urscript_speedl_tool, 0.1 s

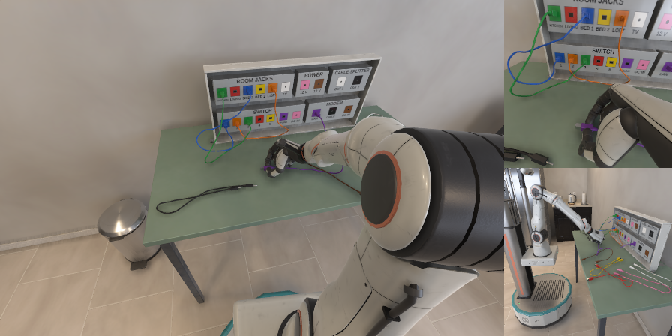R 59 571 577, -50 86 1, 0 -1 100, 0, tips 23 51 154, 27 79 157, 9 62 93, -14 58 83, -30 58 75. Base. Camera 583, 0 70 72, 100 0 0

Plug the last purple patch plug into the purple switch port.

speedl(in_tool([0.046, 0.007, -0.081, 0.00, 0.00, 0.00]), a=5)
rq_move(255)
set_thumb([0.000, 0.000, 0.000])
set_index([0.000, 0.000, 0.000])
set_middle([0.000, 0.000, 0.000])
set_ring([0.000, 0.000, 0.000])
set_little([0.000, 0.000, 0.000])
set_base([0.000, 0.000, 0.00])
